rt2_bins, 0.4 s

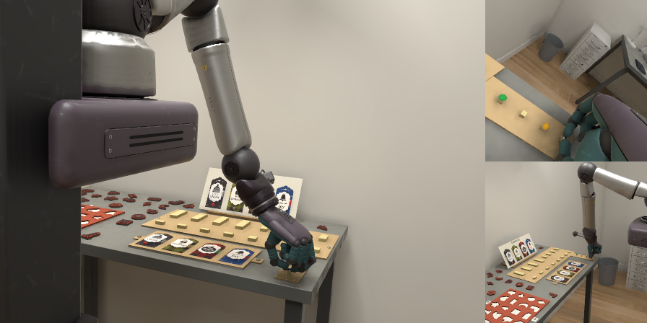R 426 -169 6, 0 1 -100, 1 -100 -1, 0, tips 18 35 106, 19 55 109, 7 45 65, -10 42 58, -22 41 53. Base. Camera -393 -373 348, 92 36 -15, 37 -93 6

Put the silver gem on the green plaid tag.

0 128 140 136 128 128 128 255 128 127 129 128 129 128 128 128 129 128 128 129 128 128 128 128 128 128
